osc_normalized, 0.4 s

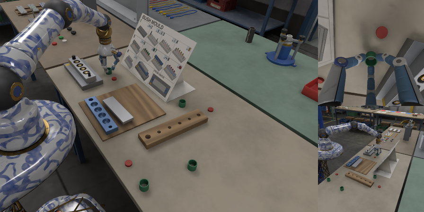R 609 308 30, 0 1 -100, -91 41 0, 27, tips 0 -21 146, 18 11 146, -19 11 146. Base. Camera -30 -622 707, 58 50 -64, 68 -73 3

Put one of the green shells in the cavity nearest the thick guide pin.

[-0.005, 0.011, 0.121, 0.000, 0.000, 0.000, 0.84, 0.000, 0.007, -0.005, -0.007, -0.004, -0.005, 0.012, -0.007, -0.009, 0.000, 0.000, 0.000]
